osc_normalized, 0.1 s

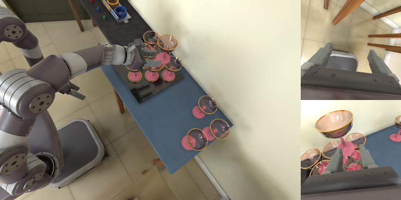R 666 -61 964, 88 -25 -42, -27 -96 -1, 44. L 304 154 628, 40 -33 -85, 6 -92 39, 94. Base. Camera 367 -372 1515, 28 27 -92, 82 -56 9

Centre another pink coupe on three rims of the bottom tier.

[-0.077, -0.121, -0.016, 0.004, 0.003, -0.039, 0.07, 0.000, 0.000, 0.000, 0.000, 0.000, 0.000, -1.00, 0.000, 0.000, 0.000]
